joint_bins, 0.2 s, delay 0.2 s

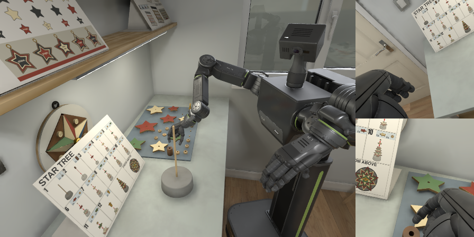R joints 112 35 -127 118 -137 61 -33, 551 -98 93, 28 41 -87, 83 -56 0, 28, tips 12 11 104, 12 67 105, 5 37 62, -8 34 56, -18 33 50. L joints 43 120 -17 112 115 -71 12, 363 438 345, 0 0 -100, -100 0 0, 81, tips 13 10 103, 18 -89 104, 3 -90 105, -11 -90 102, -24 -88 86. Torso joints 694. Base. Camera 635 746 704, -11 -86 -49, -99 15 -5

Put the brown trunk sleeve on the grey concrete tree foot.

123 128 126 121 123 122 126 89 128 128 128 128 128 128 128 128 128 128 128 128 128 128 128 128 128 128 128 128 128 128 255 128 128 128 128 128 128 128 128 128 128 128 128 128 128 128 128 128 128 128
